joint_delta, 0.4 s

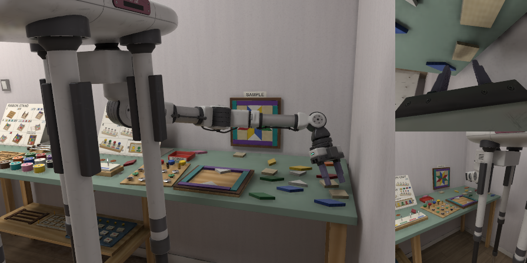R joints 30 78 84 47 75 74 66, 558 -623 56, -38 -32 -87, 67 -74 -1, 50. Torso joints 668. Base. Camera -584 -583 479, 90 38 -21, 38 -93 -4

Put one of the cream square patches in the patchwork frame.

R510492501480501495514460 B500500500
